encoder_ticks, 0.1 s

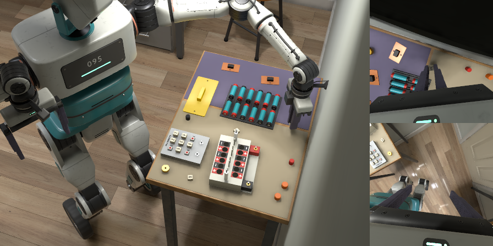R joints 128 63 -84 131 -49 107 -105, 259 -240 293, 0 0 -100, 0 -100 0, 128. L joints 101 59 -120 64 104 -74 62, 514 514 42, 0 0 -100, 87 -49 0, 17. Torso joints 349. Base. Camera 1114 -363 1384, -49 35 -80, 59 80 -2
3504,2768,1097,3539,1489,3268,856,128,3198,2723,685,2774,3234,1202,2752,17,349,0,0,2048

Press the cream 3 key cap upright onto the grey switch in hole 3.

3504,2768,1098,3538,1489,3269,856,128,3256,2772,671,2908,3201,1181,2633,0,349,0,0,2048
